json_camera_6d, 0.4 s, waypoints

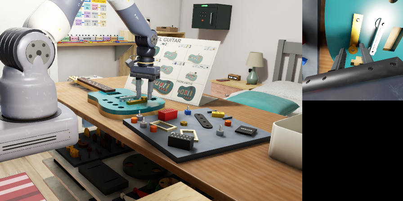R -28 -20 1172, -4 96 26, -89 -15 42, 37. Base. Camera 354, 4 -96 -26
{"arm": {"position": [-0.028, -0.020, 1.172], "rotation": [-0.445, 0.216, -0.869, -0.894, -0.154, 0.420], "gripper": 0.037}, "base": [0.000, 0.000, 0.000]}

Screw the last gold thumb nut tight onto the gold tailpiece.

{"arm": {"position": [-0.022, -0.039, 1.161], "rotation": [-0.350, 0.231, -0.908, -0.936, -0.131, 0.327], "gripper": 0.037}, "base": [0.000, 0.000, 0.000]}
